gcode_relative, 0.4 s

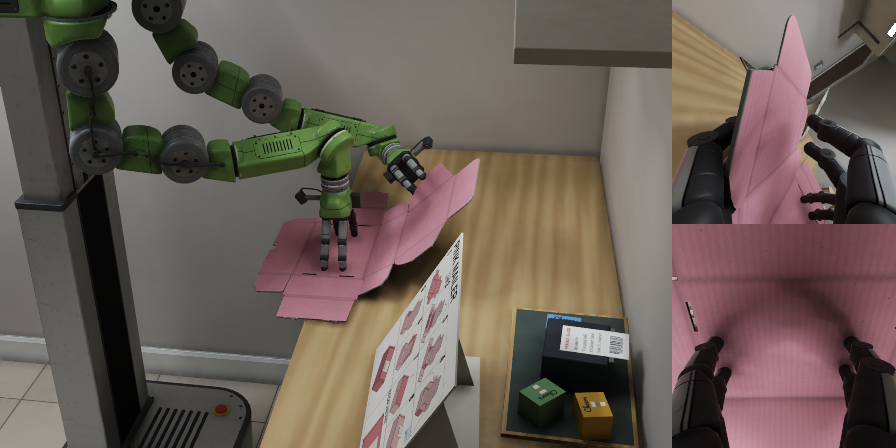R 515 -16 875, 5 0 -100, 0 100 0, 126, tips 22 -75 147, 18 75 146, -18 75 147, -18 -73 147. L 685 90 977, 49 -87 -7, -51 -35 79, 50, tips 18 33 147, 18 -33 147, -18 -35 147, -18 33 147. Base. Camera 863 -1796 1931, -17 86 -48, 98 18 -3

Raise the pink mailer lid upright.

T1 G91 G1 X6.6 Y0.3 Z-0.3 A0.2 B2.2 C-0.2 S117.7
T1 M100 (thumb) -2.8 0.7 1.2
T2 G91 G1 X-18.8 Y-1.2 Z12.9 A4.4 B-9.9 C-8.1 S49.0
T2 M100 (middle) 0.0 2.2 0.6
M100 (base) 0.3 0.0 0.0
